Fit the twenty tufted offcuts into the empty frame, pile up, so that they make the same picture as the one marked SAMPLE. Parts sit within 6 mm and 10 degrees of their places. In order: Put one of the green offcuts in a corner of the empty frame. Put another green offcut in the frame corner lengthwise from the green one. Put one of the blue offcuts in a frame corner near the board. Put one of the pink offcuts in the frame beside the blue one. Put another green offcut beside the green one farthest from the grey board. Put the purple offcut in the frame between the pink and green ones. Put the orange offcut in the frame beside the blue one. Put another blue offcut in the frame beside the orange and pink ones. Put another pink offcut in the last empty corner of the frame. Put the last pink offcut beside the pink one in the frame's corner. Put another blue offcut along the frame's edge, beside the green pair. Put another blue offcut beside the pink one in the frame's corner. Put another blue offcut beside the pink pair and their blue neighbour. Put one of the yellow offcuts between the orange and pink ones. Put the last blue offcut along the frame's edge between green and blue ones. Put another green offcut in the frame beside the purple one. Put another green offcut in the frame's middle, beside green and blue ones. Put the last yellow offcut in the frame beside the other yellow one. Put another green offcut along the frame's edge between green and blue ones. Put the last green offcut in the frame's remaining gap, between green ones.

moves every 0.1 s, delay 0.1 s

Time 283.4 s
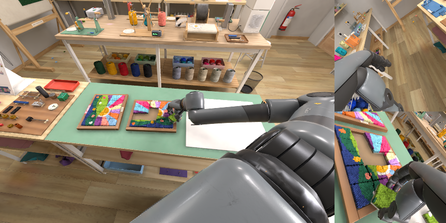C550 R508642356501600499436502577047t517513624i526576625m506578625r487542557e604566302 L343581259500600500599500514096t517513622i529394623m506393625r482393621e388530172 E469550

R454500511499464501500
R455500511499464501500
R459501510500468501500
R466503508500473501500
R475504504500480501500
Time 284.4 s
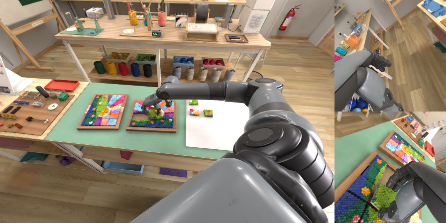C550 R478644363501600499400501505047t517513624i526576624m506578625r486543556e578571324 L343581259500600500599500514096t517513622i529394623m506393625r482393621e388530172 E469550

R500499500500500501500
R501500499501499507500
R502502499502499512500
R502504499502499509500
R502504500
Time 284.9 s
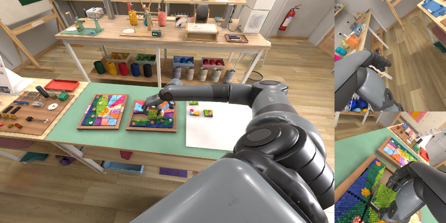C550 R478645363489599501401489504047t517513624i526576624m506578625r486543556e581571323 L343581259500600500599500514096t517513622i529394623m506393625r482393621e388530172 E469550

R503503500
R503502500500500499500
R500503500498500493500
R497504500497500488500
R497504498498500491500
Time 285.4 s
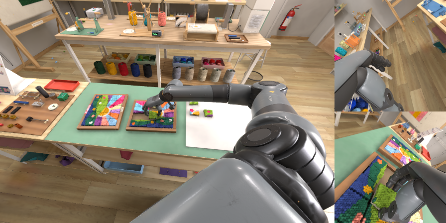C550 R479647363495600500400495504047t517514624i526576624m506578625r486543556e581572323 L343581259500600500599500514096t517513622i529394623m506393625r482393621e388530173 E469550

R499504497
hold
hold
hold
hold
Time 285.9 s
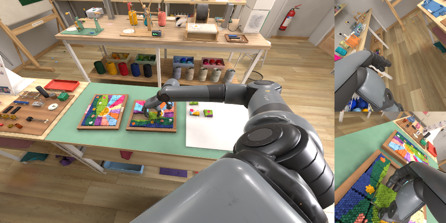C550 R479648362500600499400500504047t517514624i526576624m506578625r486543556e578572324 L343581259500600500599500514096t517513622i529394623m506393625r482393621e388530172 E469550

Rt501508499i500496500m500495499
Rt500503500i500499500m500498500
Rt500499500i500501500m500501500
Rt500499500i500501500m500501500
Rt500498500i500502500m500502500
Rt500497500i500502500m500502500
Rt500495500i501506500m500505500r500499502
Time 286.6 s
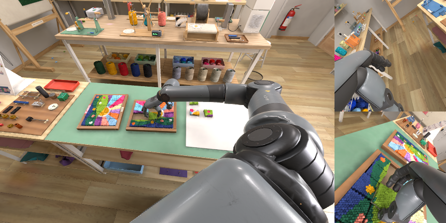C550 R479648362500600499400500504051t517512624i526578625m506580625r486543556e578572324 L343581259500600500599500514096t517513622i529394623m506393625r482393621e388530172 E469550

Rt500497500r500499505
Rt500499500m500502500r500499505
Rm500500499r500499506
Rr500499505
Rr500499504
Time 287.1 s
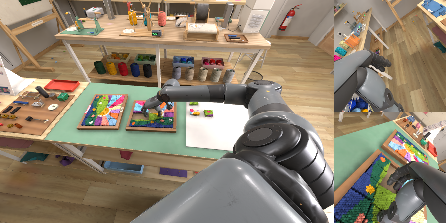C550 R479648362500600499400500504059t517508624i527584625m506584625r487541562e578572324 L343581259500600500599500514096t517513622i529394623m506393625r482393621e388530172 E469550

Rr500500503
R500499500
R500497500r500500501
R500494500
R501490500500501500500
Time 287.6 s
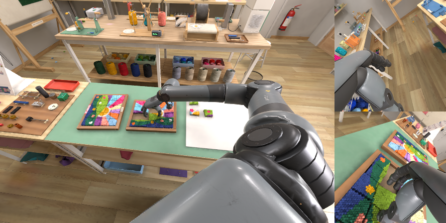C550 R479647362500600499400500504059t517509624i527584625m506584624r487541567e578572324 L343581259500600500599500514096t517513622i529394623m506393625r482393621e388530172 E469550

R507488500500505500500
R514487501500510499500
R524489503500517499500
R532490505500524500500
R540495506500530500500
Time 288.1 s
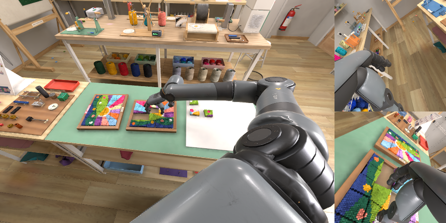C550 R485641363501600499402501520059t517509624i527584625m506584624r487540567e585567321 L343581259500600500599500514096t517513622i529394623m506393625r482393621e388530172 E469550

R546499507500535500500
R548501507500537500500
R548503507500537500500
R548505507500537500500
R549506508500538500500
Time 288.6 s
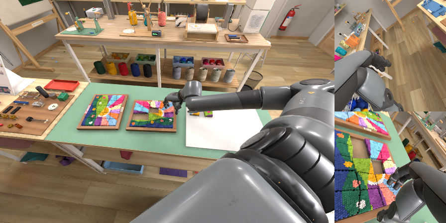C550 R509640367500600499434501575059t517509624i527584625m506584624r487540567e600560309 L343581259500600500599500514096t517513622i529394623m506393625r482393621e388530172 E469550

R549506508500538500500
R548506508500537499500
R543506507500533499500
R536506506500528499500
R527506505500520499500
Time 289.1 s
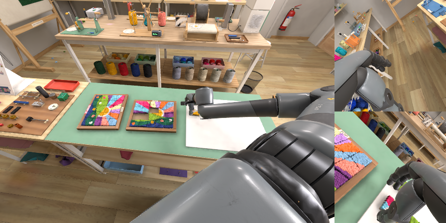C550 R535643371500600499497501600059t517509624i527584625m506584624r487540567e606559300 L343581259500600500599500514096t517513622i529394623m506393625r482393621e388530172 E469550

R518506503500514500500
R509504501500507500500
R503502500
hold
hold
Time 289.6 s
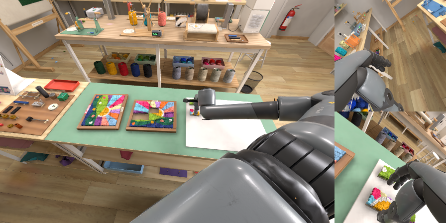C550 R544645372500600499519501598059t517509624i527584625m506584624r487540567e607560299 L343581259500600500599500514096t517513622i529394623m506393625r482393621e388530172 E469550

R498507499t500502500i500497500m500497500
R497513499500501499500i500499500m500499500
R499514499t500507500i500497500m500497500r500500498
R500511500500500500500t500500499i500499500m500500501r500499500
R500506500t500503500i500497500m500498500r500500499
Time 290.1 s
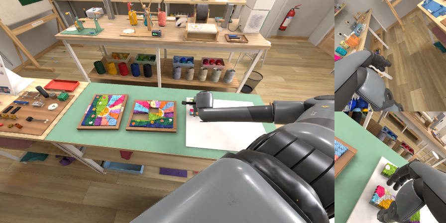C550 R543649372501600499520501598056t517510624i527582625m506583624r487540567e606566299 L343581259500600500599500514096t517513622i529394623m506393625r482393621e388530172 E469550

Rt500499500i500499500m500499500r500500501
Ri500501500
Ri500501500
Rt500503500i500497500m500497500
Rt500508500i499491500m500492500
Rt500512500i499488500m500488500
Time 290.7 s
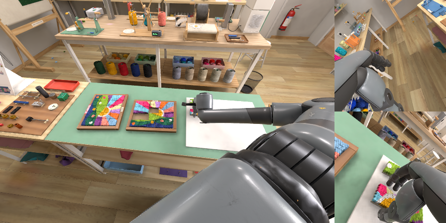C550 R543651372501600499520501598049t517513624i527579625m506580625r487540567e606567299 L343581259500600500599500514096t517513622i529394623m506393625r482393621e388530172 E469550

Rt500511500i499489500m500489500
Rt500498500i500500499m500498500
Rt501504499i500499499m500500499
Rt501509498i500497499m500499498r500500497
Rt501513498i500495500m500497499
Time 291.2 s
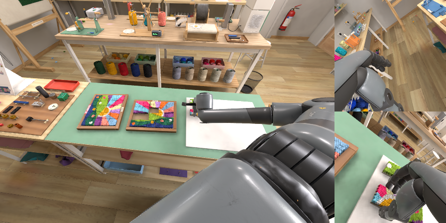C550 R543651372501600499520501598039t517518624i526573624m506573625r487540567e606567299 L343581259500600500599500514096t517513622i529394623m506393625r482393621e388530172 E469550

R500499500t501510498m500496499r500500497
R500493500t501510499i499493499m500494499r500500497e500491503
R499487500r500500497
R492485500r500500497
R484486500500499500500
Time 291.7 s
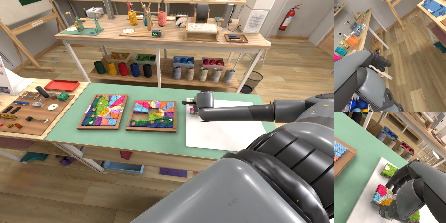C550 R543648372501600499520501598037t517519624i526573625m506572624r487540562e606564299 L343581259500600500599500514096t517513622i529394623m506393625r482393621e388530172 E469550

R473486502t501511498r500500497
R463488502499498500500
R452493502499498500500
R445498503500498500500r500501498
R442500503501497500500
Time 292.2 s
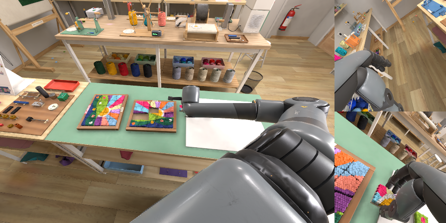C550 R523642373501600498517502599037t517519624i526573625m506572625r487540558e599573305 L343581259500600500599500514096t517513622i529394623m506393625r482393621e388530172 E469550

R443500503500497500500e459527523
R442499503500497500500r500502499
R444500502500497501500
R450502502500497501500
R458503502
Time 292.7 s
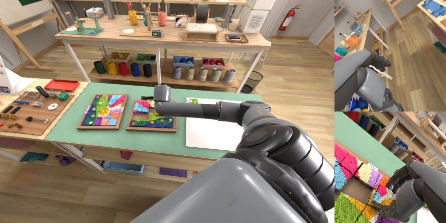C550 R491642374501600498511502599037t517519624i526573625m506572625r486543556e576588317 L343581259500600500599500514096t517513622i529394623m506393625r482393621e388530172 E469550

R470504501501499500500
R481505500
R491503501500499501500
hold
hold
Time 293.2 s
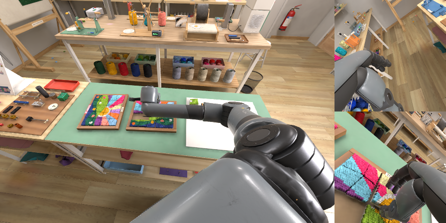C550 R479644375501600499509501600037t517519624i526573625m506572625r486543556e563593320 L343581259500600500599500514096t517513622i529394623m506393625r482393621e388530172 E469550

hold
R499500500497501497500
R499500501494502494500
R498500502492501493500e484494509
R499501502491500493500
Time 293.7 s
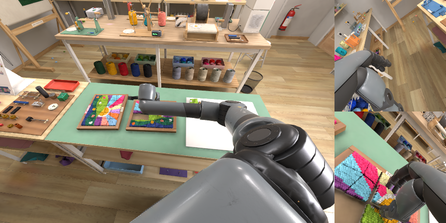C550 R479644375506600493511507599037t517519624i526573625m506572625r486543556e560592321 L343581259500600500599500514096t517513622i529394623m506393625r482393621e388530172 E469550

R500502501
R500504500498500499500
R499503502
R497501504502500501500
R499503501508500506500
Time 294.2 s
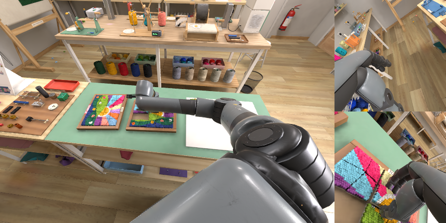C550 R478645376511598486511513599037t517519624i526573625m506572625r486543556e555591323 L343581259500600500599500514096t517513622i529394623m506393625r482393621e388530172 E469550

R503506496513500510500
R505505495510500508500
R504504497
hold
hold
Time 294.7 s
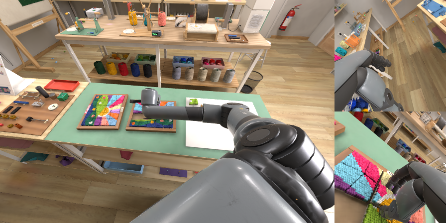C550 R479648375500600500510500599037t516518624i526572625m506572624r486543556e562593320 L343581259500600500599500514096t517513622i529394623m506393625r482393621e388530172 E469550

hold
R500500499
hold
hold
Rt501506499i500497499m500498499
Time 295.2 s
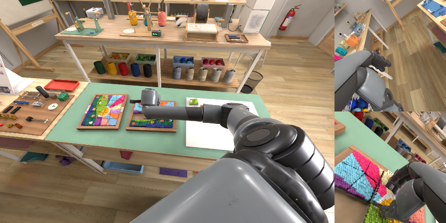C550 R479648375500600500510500599037t516518624i526572625m506572624r486543556e562594319 L343581259500600500599500514096t517513622i529394623m506393625r482393621e388530172 E469550

Rt501500500i500499500m500499500
Rt500499500i500501500m500501500
Rt500499500i500502500m500502500
Rt500498500i500503500m500503500
Rt500497500i500503500m500503500
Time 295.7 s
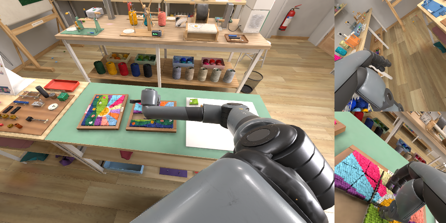C550 R479648375501600500510500599041t517517624i526574625m506574625r486543556e562594319 L343581259500600500599500514096t517513622i529394623m506393625r482393621e388530172 E469550

Rt500492500i501508500m500509500r500499504
Rt500488500i501513500m500513500r500497506
Ri501512500m500512500r500498507
Rt500494500r500499506
Rt500498500r500500504
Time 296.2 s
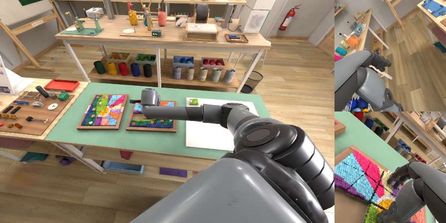C550 R479648375501600500510500599066t517505624i527588625m506588625r487540563e562594319 L343581259500600500599500514096t517513622i529394623m506393625r482393621e388530172 E469550

Rr500500503
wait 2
R500499500
hold
R500496500
R501492500
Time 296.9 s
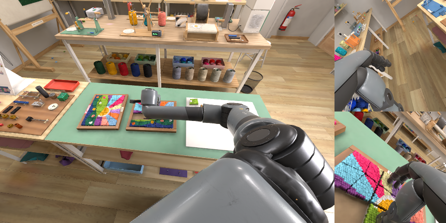C550 R479648375501600500510500599069t517504624i527589625m506589625r487540566e562593319 L343581259500600500599500514096t517513622i529394623m506393625r482393621e388530172 E469550

R504488500500502500500
R510487499500505500500
R520488498500510500500e511495499
R531489498499516500500
R541492498499521500500
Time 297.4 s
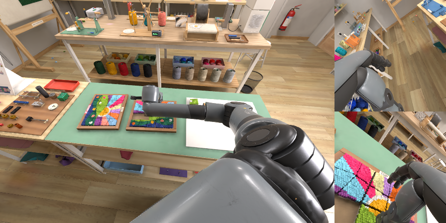C550 R482642375500600500516500599069t517504624i527589625m506589625r487540566e565592319 L343581259500600500599500514096t517513622i529394623m506393625r482393621e388530172 E469550

R550497497500525500500
R554500496500527500500
R555500496500528499500e522500488
R555501497500529499500e520499488
R556501497499529499500
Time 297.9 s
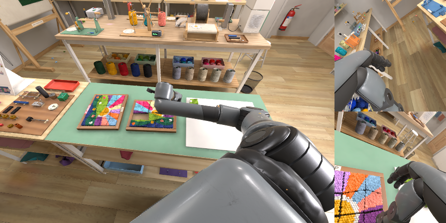C550 R510640373500600499561501579069t517504624i527589625m506589625r487540566e577592313 L343581259500600500599500514096t517513622i529394623m506393625r482393621e388530172 E469550

R555503496499528499500
R555505496500528499500
R555506497500528499500
R556506497500528500500e515497487
R552506497500527500500e517489493
